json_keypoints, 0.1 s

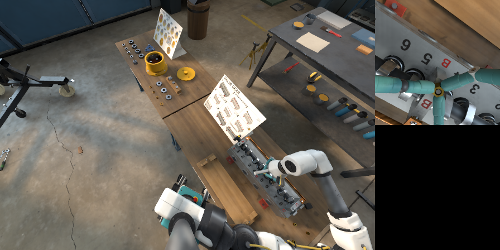R 384 -304 167, 0 1 -100, 45 89 1, 9, tips 0 -10 166, 11 5 167, -8 7 167. Base. Camera 97 17 1008, 39 21 -90, 46 -89 -1
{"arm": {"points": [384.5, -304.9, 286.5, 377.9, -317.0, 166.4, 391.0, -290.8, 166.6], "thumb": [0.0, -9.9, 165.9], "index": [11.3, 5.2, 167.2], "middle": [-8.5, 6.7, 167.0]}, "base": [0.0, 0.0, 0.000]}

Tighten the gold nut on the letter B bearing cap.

{"arm": {"points": [382.9, -303.3, 289.4, 384.4, -318.7, 169.4, 381.5, -287.5, 169.4], "thumb": [0.0, -11.5, 165.9], "index": [12.2, 4.9, 167.4], "middle": [-8.7, 7.4, 167.2]}, "base": [0.0, -0.1, 0.000]}
